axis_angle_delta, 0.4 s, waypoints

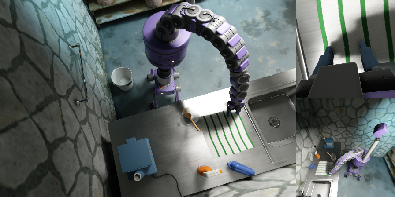R 588 427 22, 48 8 -87, 17 -99 1, 60. Base. Camera 815 -121 1212, -33 -5 -94, 8 99 -8

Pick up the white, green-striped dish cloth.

position: 0.0 0.0 -0.3
base: 0.0 0.0 0.0
